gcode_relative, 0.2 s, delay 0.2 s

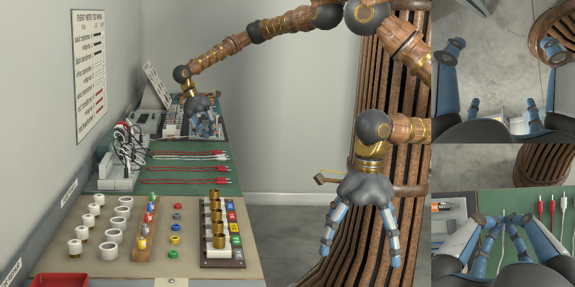R 508 -449 61, -43 1 -90, 67 68 -31, 9, tips 0 -10 177, 12 1 177, 2 18 178, -16 -2 178. L 158 597 51, 0 0 -100, 45 -89 0, 195, tips 0 110 179, 110 0 179, 0 -110 179, -110 0 179. Base. Camera 550 1700 576, -3 -97 -25, -100 3 3

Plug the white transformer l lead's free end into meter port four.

T1 G91 G1 X-0.1 Y-0.4 Z0.6 A-0.2 B0.1 C-0.5 S7.0
T1 M100 (thumb) 0.0 -2.5 2.1
T1 M100 (index) 2.2 0.0 1.4
T1 M100 (middle) 0.0 3.5 1.8
T1 M100 (ring) -3.2 -0.4 1.0
T2 G91 G1 X-0.5 Y-0.5 Z0.4
